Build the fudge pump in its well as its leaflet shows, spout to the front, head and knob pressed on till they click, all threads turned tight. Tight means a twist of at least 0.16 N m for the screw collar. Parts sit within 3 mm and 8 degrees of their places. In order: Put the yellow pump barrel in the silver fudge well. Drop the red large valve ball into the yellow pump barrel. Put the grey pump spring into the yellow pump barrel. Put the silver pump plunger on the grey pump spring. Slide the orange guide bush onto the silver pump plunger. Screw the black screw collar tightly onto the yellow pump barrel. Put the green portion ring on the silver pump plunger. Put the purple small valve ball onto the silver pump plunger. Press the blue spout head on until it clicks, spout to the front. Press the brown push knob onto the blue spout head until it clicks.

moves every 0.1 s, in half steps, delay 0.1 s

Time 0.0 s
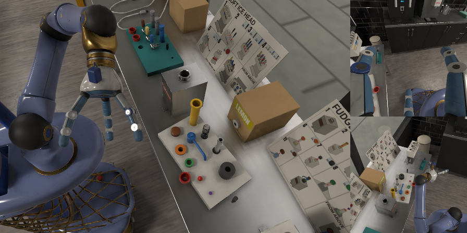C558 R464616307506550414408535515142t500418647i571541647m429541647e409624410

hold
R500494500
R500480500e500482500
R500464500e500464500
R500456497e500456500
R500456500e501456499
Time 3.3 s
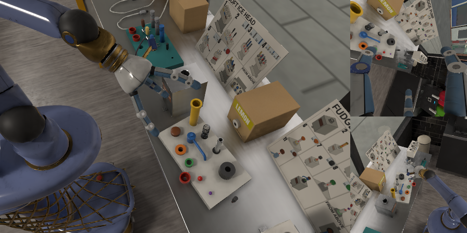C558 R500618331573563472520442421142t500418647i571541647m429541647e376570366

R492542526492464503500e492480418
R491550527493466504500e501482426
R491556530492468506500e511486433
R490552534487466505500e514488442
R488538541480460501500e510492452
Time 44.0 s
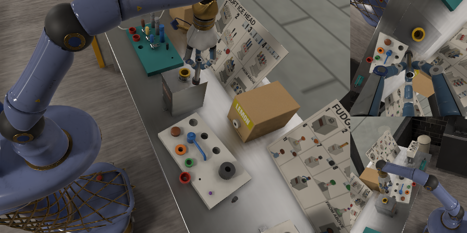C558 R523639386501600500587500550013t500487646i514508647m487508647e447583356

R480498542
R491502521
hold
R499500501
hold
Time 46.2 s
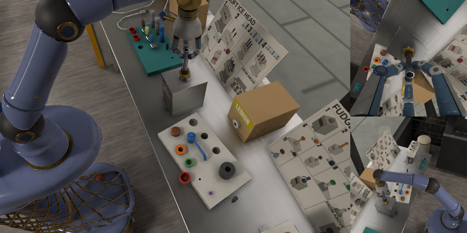C558 R513642400501600501587499549013t500487646i514508647m487508647e443580359

hold
hold
R500510500501500499500
R499524499
R499532499
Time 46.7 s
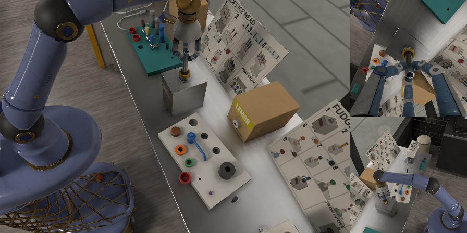C558 R513645400501600502587498549013t500487646i514508647m487508647e442580359

R500536500
R500528500
R499516499t500511495i483490490m516491490
R500508500
R500502500
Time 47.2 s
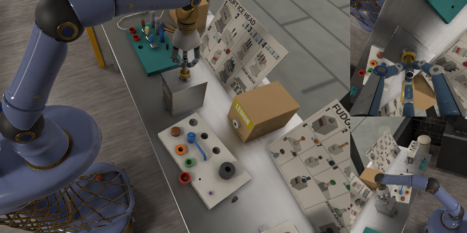C558 R513652400501600502587498549013t500487646i514508647m487507646e443580359

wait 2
Rt500508496i486492492m512493493
Rt500488504i503502501m496502502
Rt500463507i530518506m474515506
Rt500443503i551530502m448531502
Rt500450499i545526501m454527501
Rt500468495i532519495m468518496
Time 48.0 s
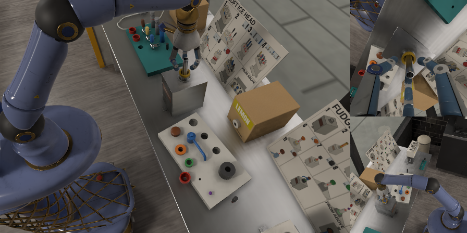C558 R513653400501600502587498549047t500465653i527515651m475514651e443580359

Rt500483495i516510495m482510495
Rt500491496m490506496
hold
R501496499t500508499i498499499m502499499
R501484499t500516500i492495499m508496499
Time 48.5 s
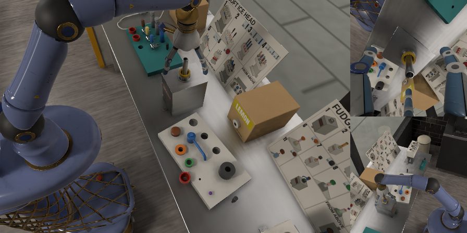C558 R513653400501600502587498549142t500419647i570541647m430540647e443580359

R498468493i491494500m510494500
R498450476t500509499i491495499m509495499
R497446451500498500500t500504500i491495500m510494500
R495466424t500503500i490495500m510494500
R493490405499498501500t500504500i490494500m510494500
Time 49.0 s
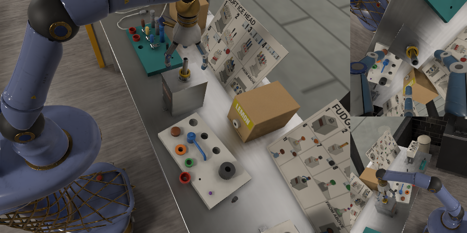C558 R513644396501600502587498549118t500435646i559534647m441534647e440577356

R493508400t500505500i490494500m510494500
R495524401499498501500t500507500i490494500m510494500
R496536405t500508500i490494500m510494500
R496546411497498500500t500508500i490494497m510494496
R495556415t500508500i490494493m510494492
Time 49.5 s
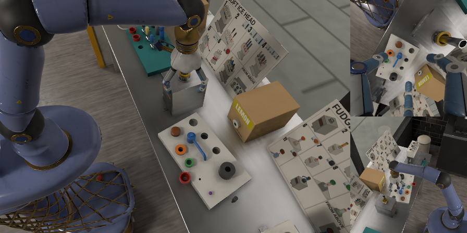C558 R511647368501600502586498551087t500444647i543525647m458524647e434571345

R495564421499498501500t500508500i490494489m508495491
R495572429t500510497i496497494
R497580439497498500500t500511492i497498495m503499495
R497586451t500511490
R497592459t500505499i495498497m504498497
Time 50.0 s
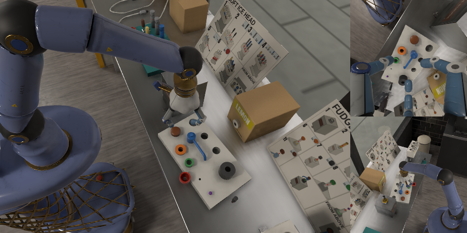C558 R510666347500600501585499553059t500458644i531518637m469518637e436571339

R499596469500498500500t500498503i500500499m500499500
R498596479t500501499m499500501
R498590490499498499500t500504496i499499500m501499500
R499576499t500507496i493496498m507496498
R499552501t500501498i501501501m500501500
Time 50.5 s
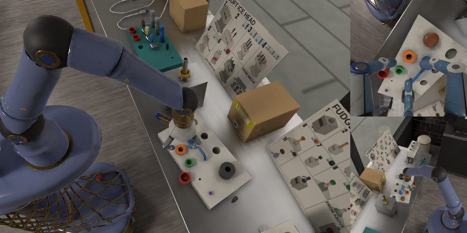C558 R509692339500600500584500554053t500465639i529517635m471517635e447578338

R499528501t500499498
R499510501
Ri502501500
Rm499500500
hold
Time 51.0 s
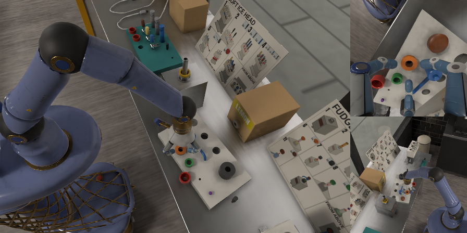C558 R509700340500600500584500554053t500466636i530517635m471517635e450581338

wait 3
R500510500
R501520501
R501528501
R500532500
R500526500
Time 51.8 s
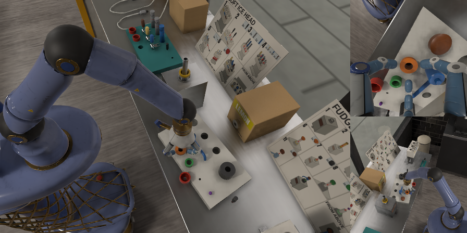C558 R509704340500600500584500554053t500466636i530517635m471517635e453583338

R500516500
R500506500
hold
hold
Rt500505498i495497498m504498498
R500504500
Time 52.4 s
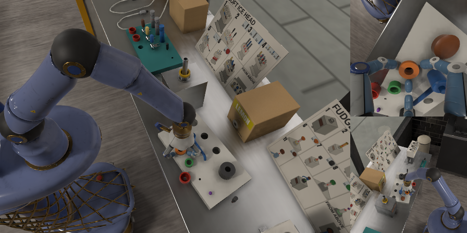C558 R509707340500600500584500554053t500466635i530517635m471517635e454585338

Rm504498498
R500502500m503498499
R500502500i495497499m505497499
R500504500t500501500
Rt500499500i499500500m502499500
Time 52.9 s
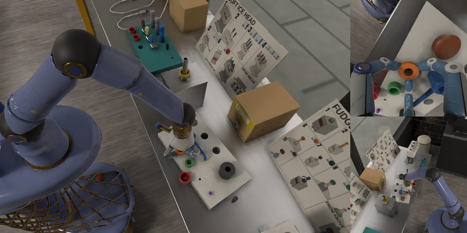C558 R509708340500600500584500554041t500470633i524514633m476514633e455586338

Rt500501500i497498498m504498498
R499504499t500504499i493496496m508496496
R499506499t500507497i489494494m511494494
R500504500
Rm509494495
R500504500i491494495
R500506500
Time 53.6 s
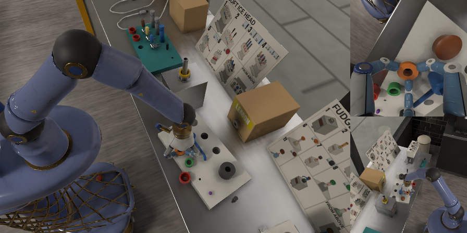C558 R509708340500600500584500554038t500471632i522513632m478513632e455586338

hold
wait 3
R500490500
R500478500
R500460503501496499500
R500442508500490500500
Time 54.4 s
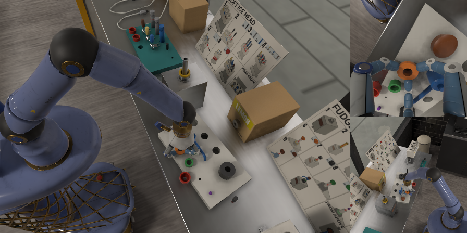C558 R509705340500600500584500555038t500471632i523513631m478512632e454585338

R502426518501486501500
R504416531501482501500
R505412541500480500500
R507412548500480500500
R506416552499482501500
